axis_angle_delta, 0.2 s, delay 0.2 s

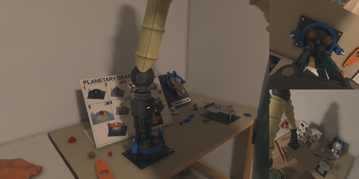R 562 -181 70, 1 -1 -100, 25 97 0, 16. Base. Camera 198 386 431, 56 -79 -26, -82 -57 -3

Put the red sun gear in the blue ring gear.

position: 0.2 0.5 4.6; rotation: 0.08 -0.15 -0.99 0.5; gripper: 3.8
